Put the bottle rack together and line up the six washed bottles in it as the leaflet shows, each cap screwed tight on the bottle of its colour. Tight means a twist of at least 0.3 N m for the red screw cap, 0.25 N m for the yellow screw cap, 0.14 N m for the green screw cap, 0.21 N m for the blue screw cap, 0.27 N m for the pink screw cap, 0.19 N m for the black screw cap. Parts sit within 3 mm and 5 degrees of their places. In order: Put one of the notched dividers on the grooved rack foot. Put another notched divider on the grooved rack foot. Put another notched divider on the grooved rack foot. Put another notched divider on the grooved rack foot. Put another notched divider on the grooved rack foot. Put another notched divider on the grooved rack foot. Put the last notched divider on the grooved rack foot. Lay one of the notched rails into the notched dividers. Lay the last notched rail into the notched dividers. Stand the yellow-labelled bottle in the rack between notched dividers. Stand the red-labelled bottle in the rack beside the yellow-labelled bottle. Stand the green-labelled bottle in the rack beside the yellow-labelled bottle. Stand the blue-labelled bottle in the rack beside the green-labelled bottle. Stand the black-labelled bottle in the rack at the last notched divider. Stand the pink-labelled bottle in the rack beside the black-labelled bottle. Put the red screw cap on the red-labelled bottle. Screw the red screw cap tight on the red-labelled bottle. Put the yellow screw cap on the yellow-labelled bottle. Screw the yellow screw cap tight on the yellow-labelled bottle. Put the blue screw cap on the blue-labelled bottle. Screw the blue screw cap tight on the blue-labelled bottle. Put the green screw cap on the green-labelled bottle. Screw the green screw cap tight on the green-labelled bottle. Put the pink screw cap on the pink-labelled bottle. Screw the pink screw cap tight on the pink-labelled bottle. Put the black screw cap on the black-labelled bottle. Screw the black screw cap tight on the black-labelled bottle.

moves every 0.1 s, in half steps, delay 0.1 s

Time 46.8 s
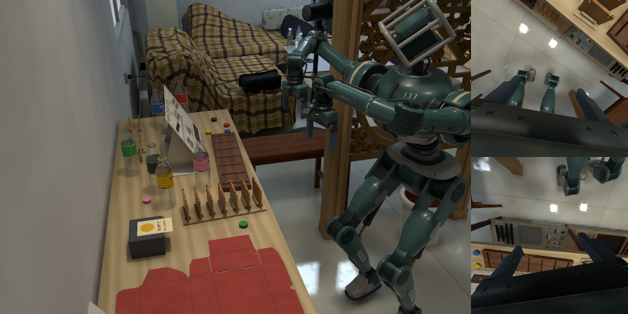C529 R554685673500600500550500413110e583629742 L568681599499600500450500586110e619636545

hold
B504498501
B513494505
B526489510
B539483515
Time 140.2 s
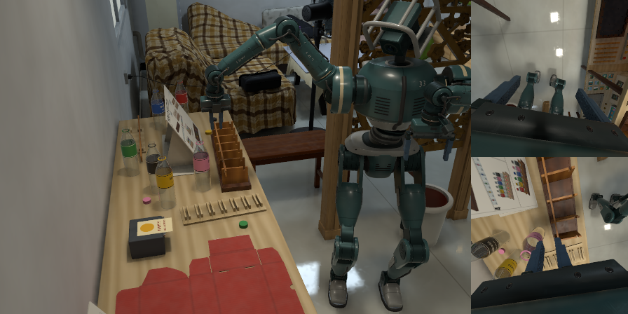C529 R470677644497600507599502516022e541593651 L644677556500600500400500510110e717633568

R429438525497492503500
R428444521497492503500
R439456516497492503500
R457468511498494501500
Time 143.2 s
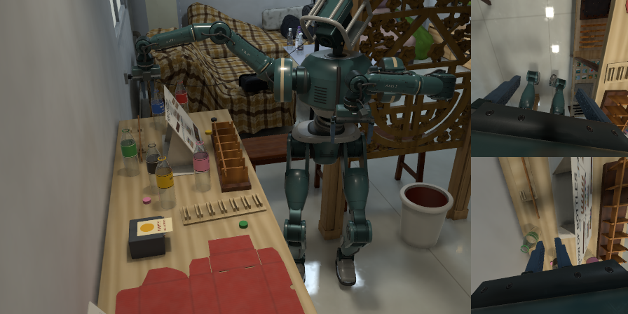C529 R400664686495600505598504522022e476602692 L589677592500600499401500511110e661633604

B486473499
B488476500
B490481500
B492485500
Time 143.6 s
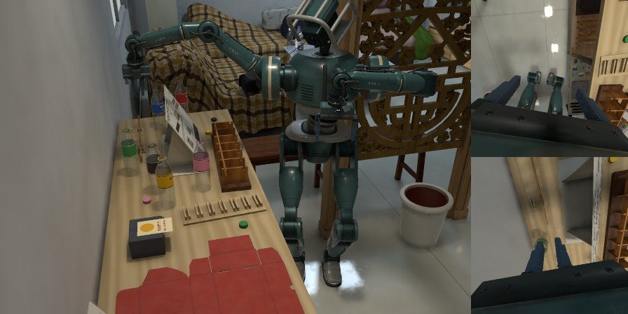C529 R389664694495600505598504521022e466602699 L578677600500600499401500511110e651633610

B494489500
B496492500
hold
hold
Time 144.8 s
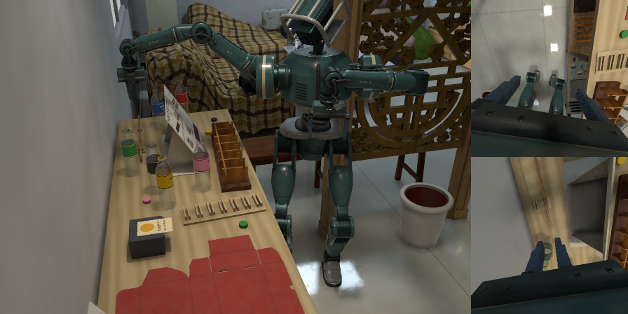C529 R384676695497600505598502521022e459606701 L575677602500600499401500511110e648633612

R492600499
R493602498500500497500
R496604498
R499604498
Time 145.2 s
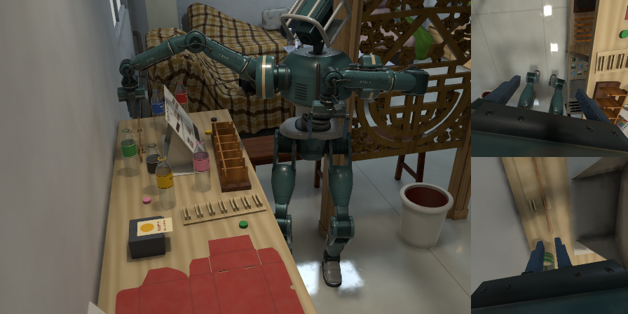C529 R383698695499600506598499521022e453616700 L575677602500600499401500511110e648633612

R500602500
R500598500
R500590500
R500568500
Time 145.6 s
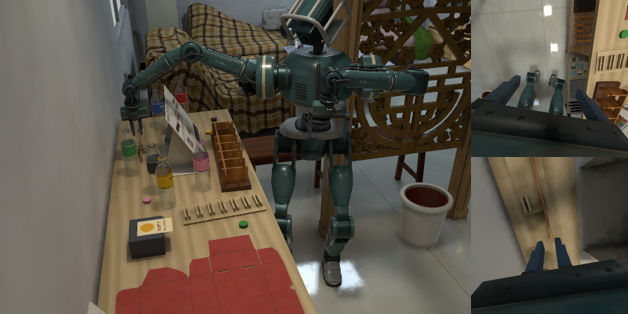C529 R383719695499600506598499521022e448627700 L575677602500600499401500511110e648633612

R498544501
R500522500
hold
hold
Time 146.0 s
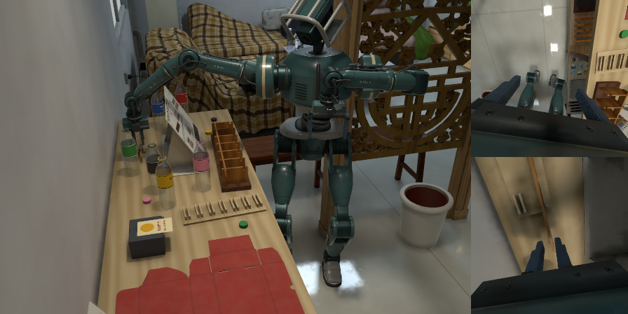C529 R383725695499600506598500521022e447631700 L575677602500600499401500511110e648633612

hold
hold
R499512498
R500524497
R502536499
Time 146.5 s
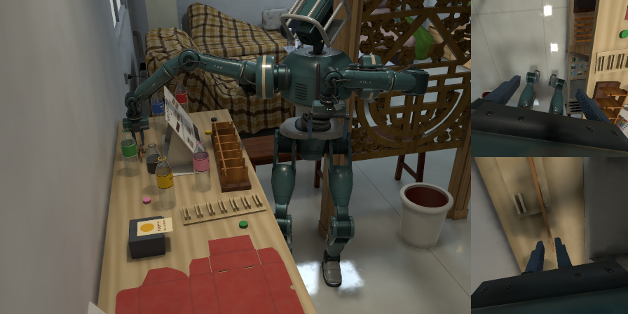C529 R383727695499600506598500521022e447633700 L575677602500600499401500511110e648633612

R500536500
R500534500
R500526500
R500516500
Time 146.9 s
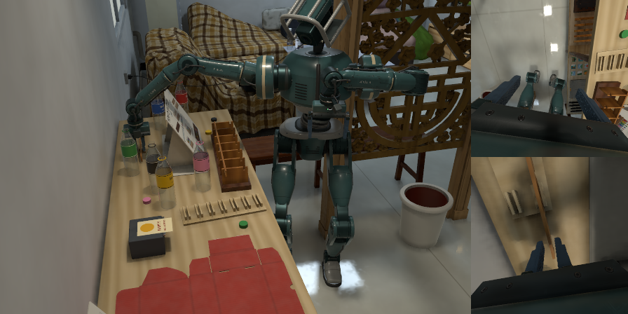C529 R383734695499600506598500521022e445638701 L575677602500600499401500511110e648633612

hold
hold
R500498500498500501478
hold
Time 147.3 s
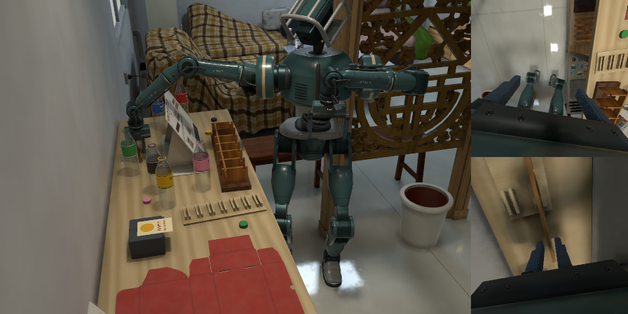C529 R383735695499600506598500521018e445638701 L575677602500600499401500511110e648633612

R500500500500500500500
hold
hold
hold
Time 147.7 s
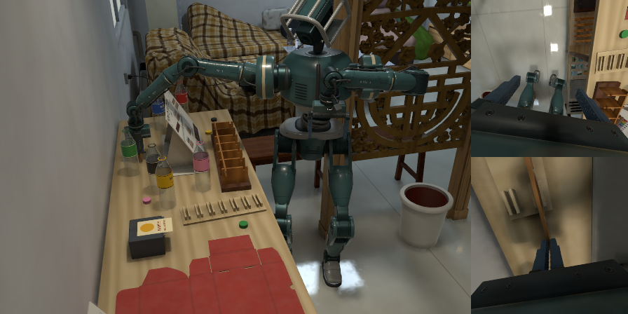C529 R383735695499600505598500521005e445638701 L575677602500600499401500511110e648633612

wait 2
R500490500
R500480500
R499470498
R500466500
R500446500
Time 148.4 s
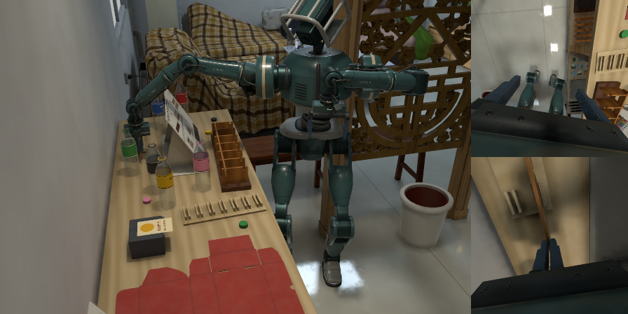C529 R383731694499600505598500521005e446634701 L575677602500600499401500511110e648633612

R500426500
R500406500
R503398500
R501394502
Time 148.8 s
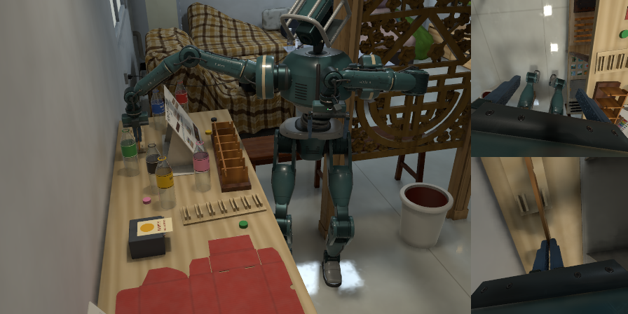C529 R383711694498600505598500521005e450622700 L575677602500600500401500511110e648633612

R500394500
R500394500
R503394500
R510394502
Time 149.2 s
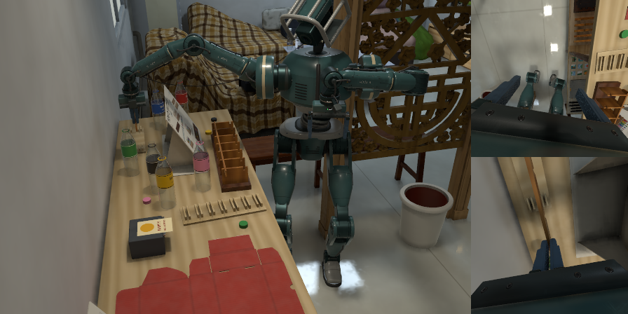C529 R383692695499600505598500521005e455612700 L575677602500600500401500511110e648633612

R514394504
R520400504502498499500
R524410503
R522432504
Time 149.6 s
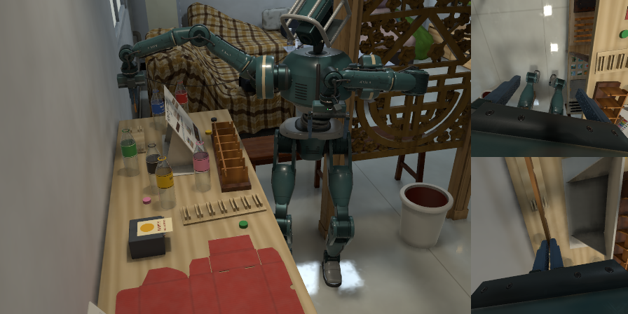C529 R387668695499600505598500521005e462603701 L575677602500600499401500511110e648633612

R517454504
R507478502
hold
R500500500501500502500
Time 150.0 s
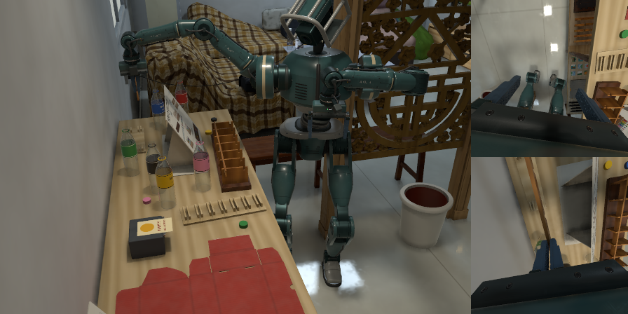C529 R389662696499600505598500521005e464600701 L575677602500600499401500511110e648633612

hold
hold
hold
B502503500
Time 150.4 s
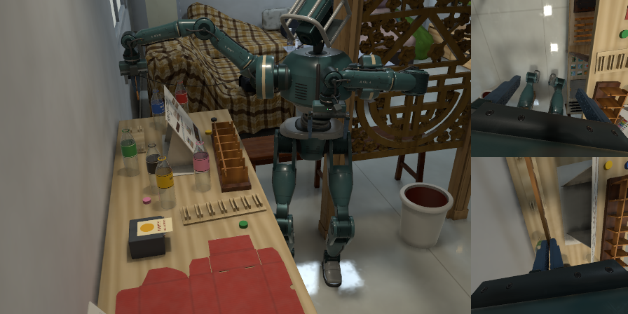C529 R389662696499600506598500521005e465600701 L575677602500600499401500511110e648633612

B506507499
B511512499
B516516499
B520521498
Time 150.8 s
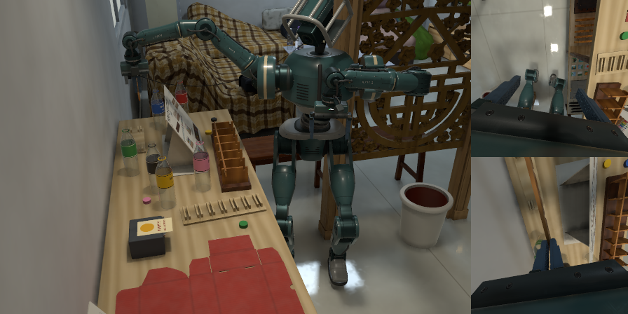C529 R392662693499600505598500521005e468600697 L578677598500600499401500511110e652633608

B524525497
B527529497
B529531498
B532534497
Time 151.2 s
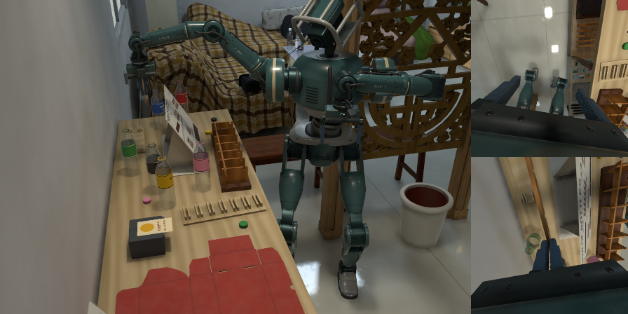C529 R402662682499600506598500520005e479600685 L586677587500600499401500512110e661633595

R500500500 B534536497
B535538496
B536538497
B536538497
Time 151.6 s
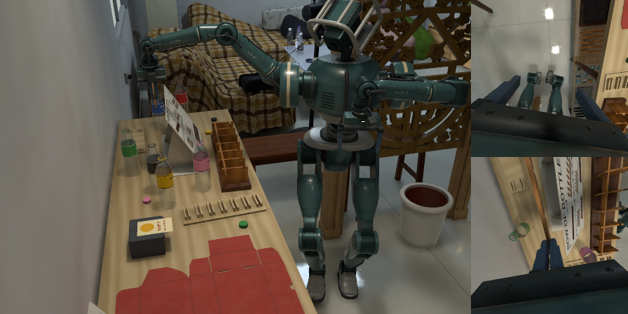C529 R415662668499600506598500519005e492600670 L599677570500600500401500513110e674633578

B536537497
B534536496
B533535496
B530533497
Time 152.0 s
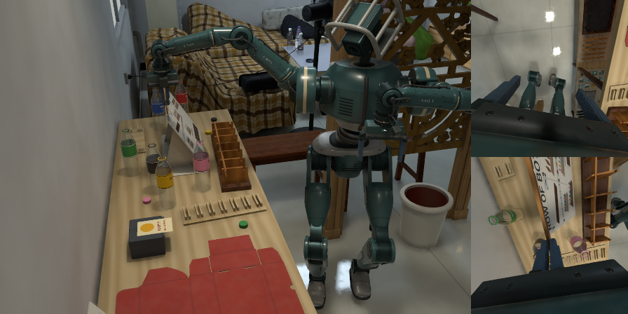C529 R429662653499600506598500518005e506600654 L612677554500600500401500514110e687633560

B528530498
B524526498
B521522498
B517517498
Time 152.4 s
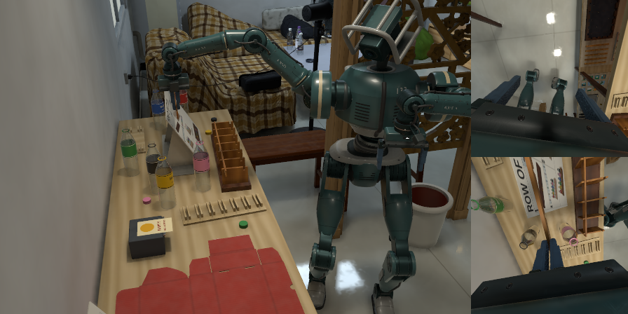C529 R440662640499600506598500518005e515600643 L622677539500600500401500514110e696633548

B513513499
B508509499
hold
hold
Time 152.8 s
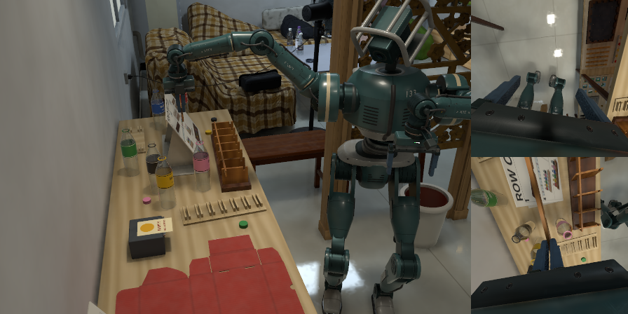C529 R444662636499600506598500517005e519600639 L625677535500600500401500515110e699633543

hold
hold
hold
R517504498
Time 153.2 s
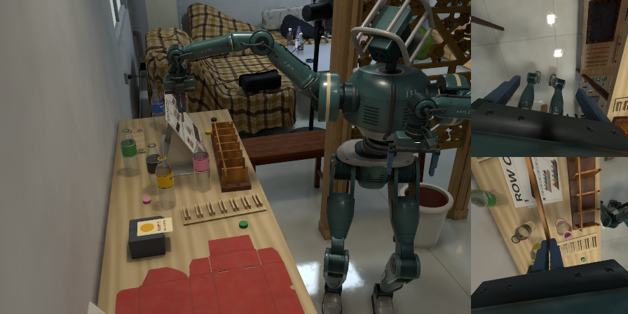C529 R443662637499600506598500517005e519600639 L625677535500600500401500515110e699633543

R537512497
R563518496503502500500
R581522495503504500500e559452531
R582522497503504500500e548474588
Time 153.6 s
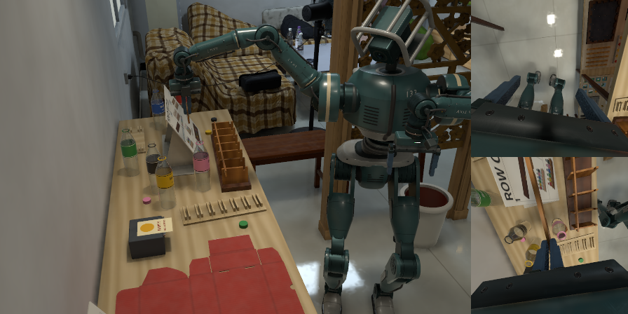C529 R453665636499600507599500516005e528592642 L625677535500600500401500515110e699633543

R572520498e530506625
R567520497502502499500e519528625
R575524495502504499500e516544622
R590528493503504500500e515556617
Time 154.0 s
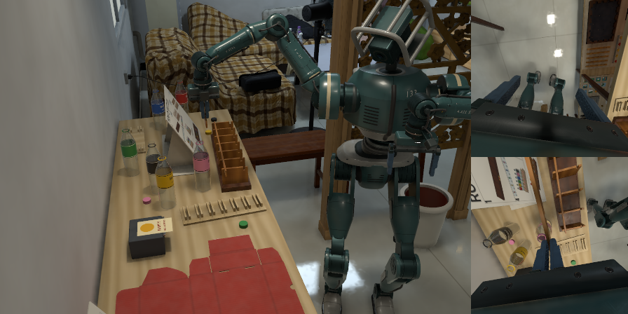C529 R469670635499600507599500514005e534596667 L625677535500600500401500515110e699633543

R592540496e514562602
R588554500e509562580
R575572504502502499500e500566567
R562582507e491574556
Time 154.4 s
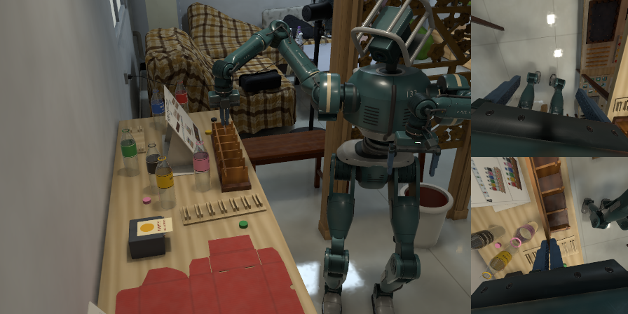C529 R488679633498600508599501513005e536609686 L625677535500600500401500515110e699633543

R549588508e487568540
R541590507e489542521
R528584505e486520502
R515576502e481512493
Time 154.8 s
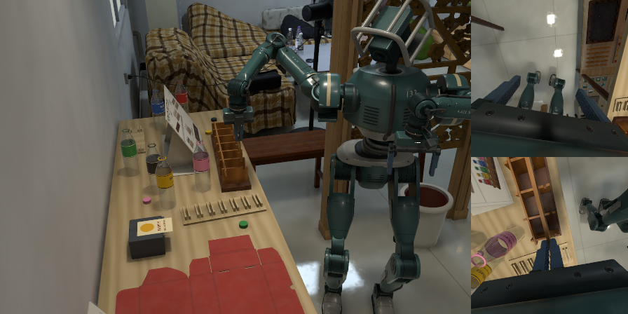C529 R498698635499600508599500513005e534619691 L625677535500600500401500515110e699633543

R506560500e479510489
R500544500e482506489
R500524500e489504494
Re496502498
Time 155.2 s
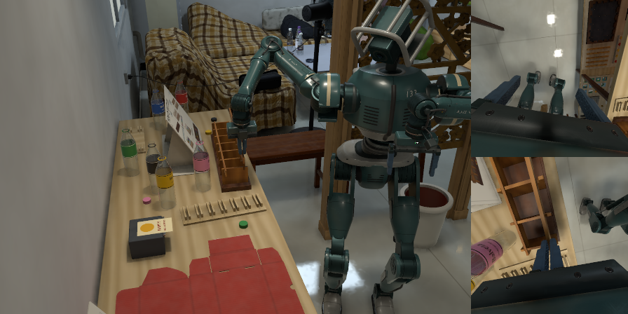C529 R499710635499600508599500513005e530621690 L625677535500600500401500515110e699633543

hold
hold
R503508500
R503516500
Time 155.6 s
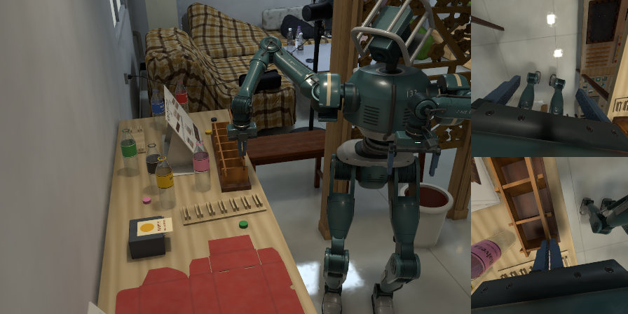C529 R499711635499600508599500513005e530621690 L625677535500600499401500515110e699633543

R502524499
R500526500
R500522500
R500518500
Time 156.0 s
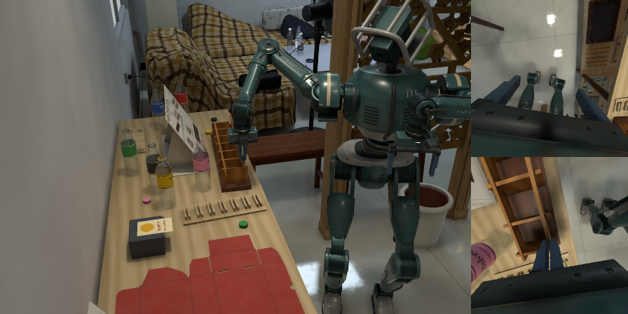C529 R500716634499600508599500513005e528622688 L625677535500600499401500515110e699633543

R500516500
R500516500
R500514500
R500512500500498500500
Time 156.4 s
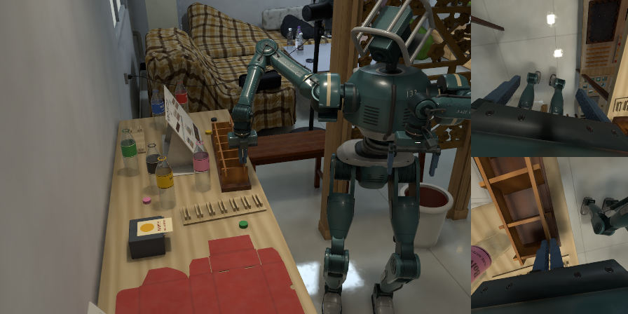C529 R500719634499600508599500513005e526623687 L625677535500600499401500515110e699633543

R501510502
R500508500497500500500
R500508500
R498506501497502500500
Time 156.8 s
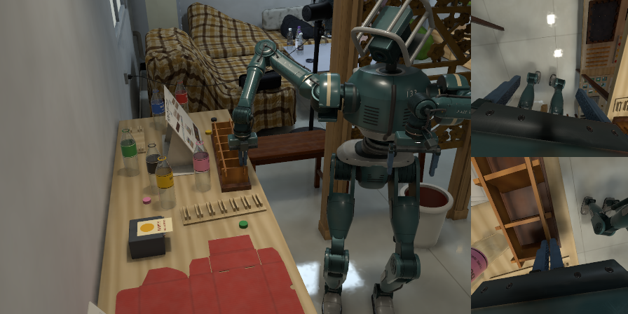C529 R500721634499600506599500513005e526623687 L625677535500600499401500515110e699633543

hold
hold
R500504500
hold
R500504500500500500517
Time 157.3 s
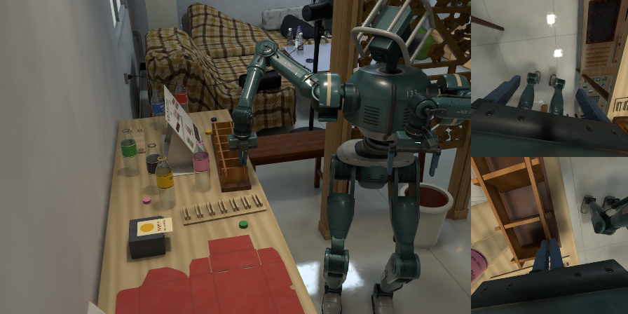C529 R500721634499600505599500513005e526624688 L625677535500600500401500515110e699633543

hold
hold
hold
R500496500
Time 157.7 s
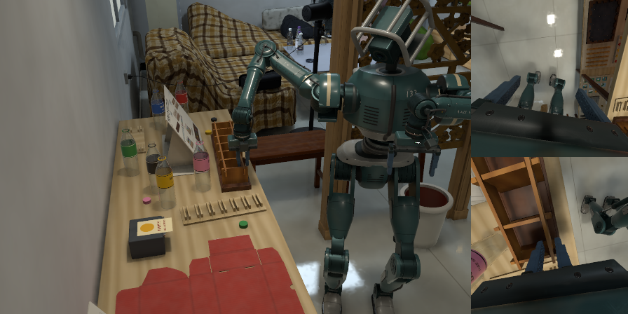C529 R500722634499600505599500513022e526624687 L625677535500600500401500515110e699633543

R500480500e511500509
R499460498500500500526e519496515
R495442488499498498500
R488438474500494500500
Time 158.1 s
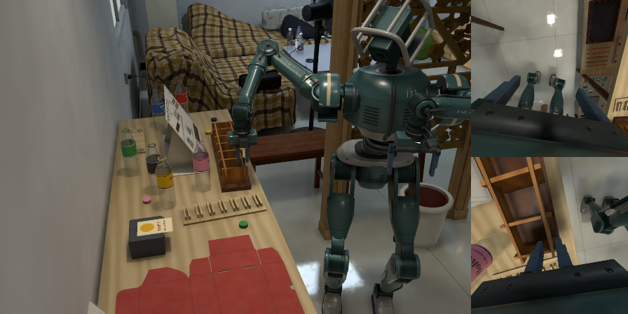C529 R499712633499600505599500514037e529623689 L625677535500600499401500515110e699633543

R474450443501482502500
R460466415501470502500
R448478402503464503500e428530436
R444482403502462506500e431538433
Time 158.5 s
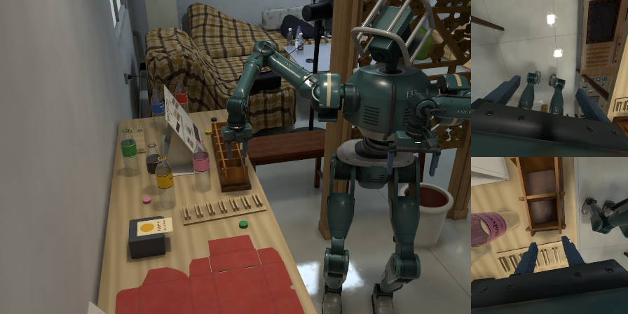C529 R491706618497600506595501532048e519625681 L625677535500600499401500515110e699633543

R438476411504462507500e439538434
R429468422505462509500
R417456442505462509500
R410446461505462509500
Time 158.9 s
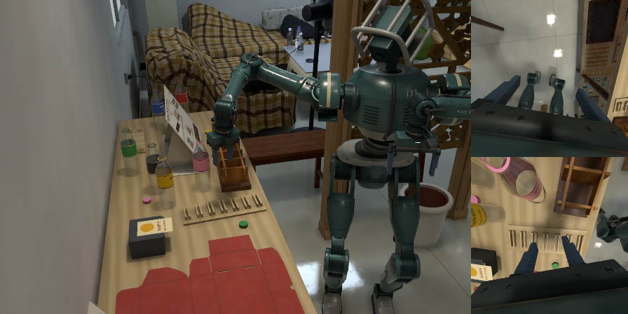C529 R473698601489599508580504560048e508632667 L625677535500600499401500515110e699633543

R408438480505462509500
R406438489505462509500
R401442496508462509500
R395446499508462509500e478532450
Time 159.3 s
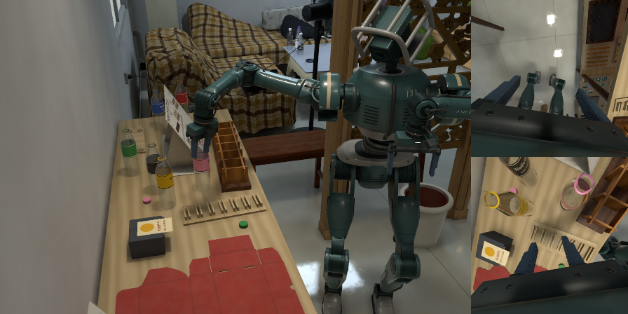C529 R456686599482598508563505578048e504636659 L625677535500600499401500515110e699633543

R394452500511462509500e477546440
R394458503511462509500
R403474505509468508500
R416492507508476506500e486574408
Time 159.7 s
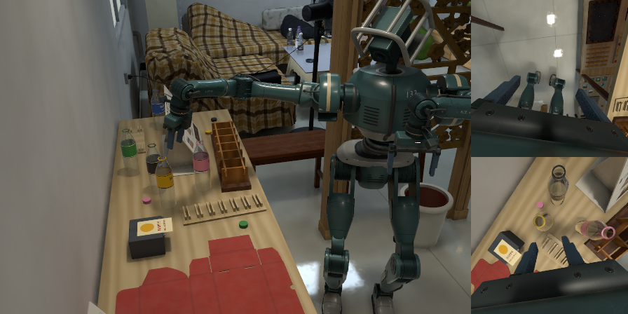C529 R432677600475596509538501593048e499649644 L625677535500600499401500515110e699633543

R442512503505486503500e496544432
R467520499e500510473
R484518500502498506500e500502500
R493508501
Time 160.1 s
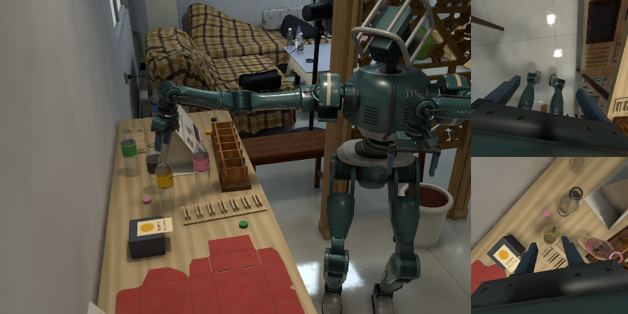C529 R426681600473596510533500594048e498655635 L625677535500600499401500515110e699633543

hold
hold
hold
hold
hold
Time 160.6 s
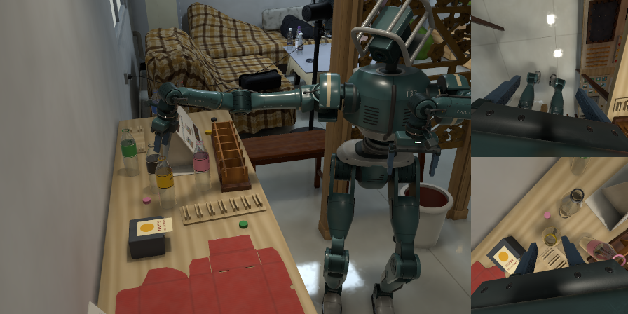C529 R426681600472595510533500594048e498655636 L625677535500600499401500515110e699633543

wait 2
R500514500
R502528499
R502534499
R499530498
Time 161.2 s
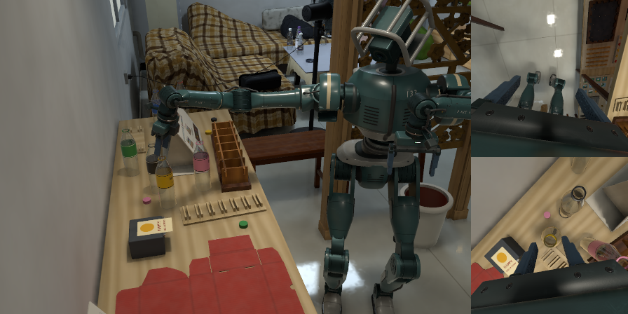C529 R426686600472595510533500594048e498654639 L625677535500600499401500515110e699633543

R499518498
R500506500
hold
R500500500503500500495
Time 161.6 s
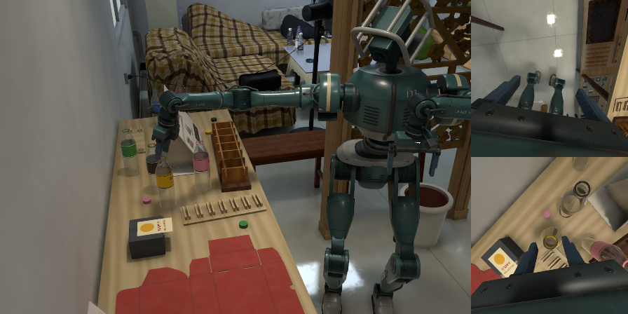C529 R426688600472595510533500594048e498653640 L625677535500600499401500515110e699633543

R500500500
R500500500500500500495
hold
R500500500500500500495
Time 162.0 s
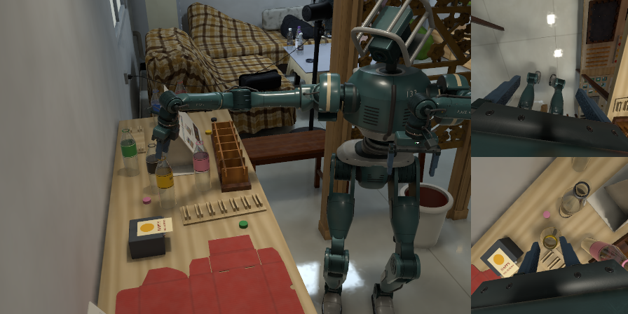C529 R426688600472595510533500594039e498654640 L625677535500600499401500515110e699633543

hold
R500500500500500500495
hold
R500500500500500500495
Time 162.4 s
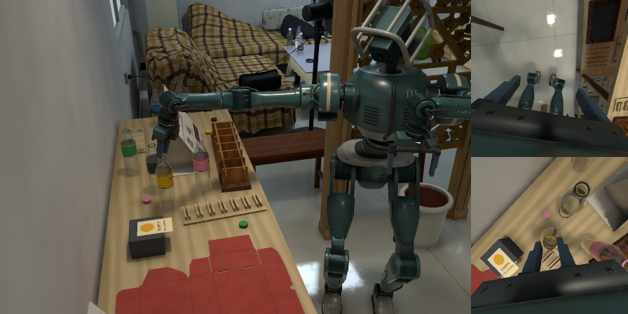C529 R426688600472595511533499594025e498654640 L625677535500600499401500515110e699633543

hold
R500502500500500500495
hold
R500504500500500500495
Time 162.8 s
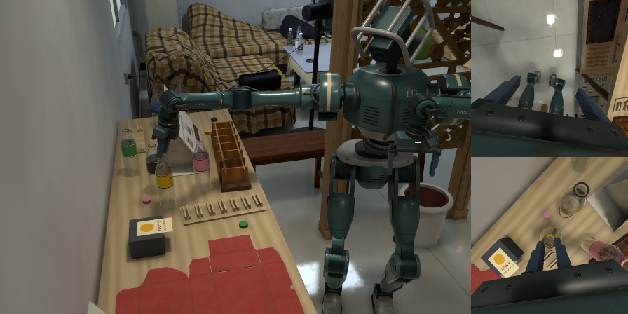C529 R426687600471595510533500594017e498654640 L625677535500600499401500515110e699633543

hold
R498504501500500500495
hold
R499504498500500500497
